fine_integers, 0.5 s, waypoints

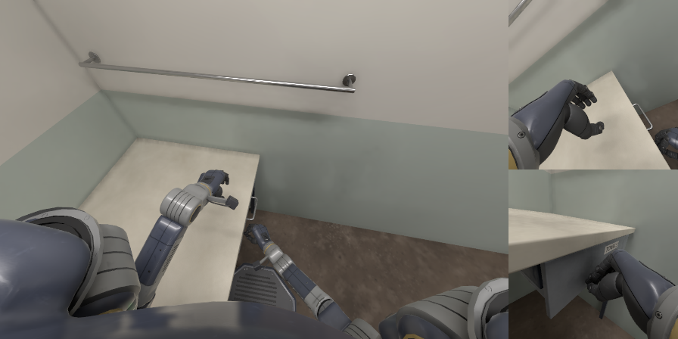R 320 81 696, 17 65 -75, 87 26 42, 0, tips 12 38 123, 21 45 124, 4 49 125, -13 51 122, -27 53 109. L 378 161 992, 18 -8 -98, -98 -3 -17, 43, tips 14 -18 124, 21 -76 125, 4 -77 125, -13 -76 122, -28 -79 109. Base. Head 9 54. Camera 103 9 1527, 58 9 -81, 15 -99 0
31966,8066,69622,-14845,-23067,-9953,0,1183,3790,12307,2105,4466,12361,355,4930,12534,-1264,5095,12157,-2741,5279,10927,37826,16146,99156,-21954,21363,-2840,4326,1449,-1782,12412,2119,-7566,12533,356,-7651,12546,-1272,-7650,12167,-2789,-7880,10936,0,0,0,1493,9485

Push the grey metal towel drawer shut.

31608,6355,69761,-14799,-23138,-9902,646,1270,3338,12327,2357,5714,12574,354,5701,12574,-1264,5753,12157,-2740,5838,10926,37819,16362,99122,-21957,21365,-2852,4994,1518,-1432,12413,2122,-7932,12533,355,-7899,12548,-1273,-7955,12167,-2792,-8129,10938,-4,30,12,1490,9488
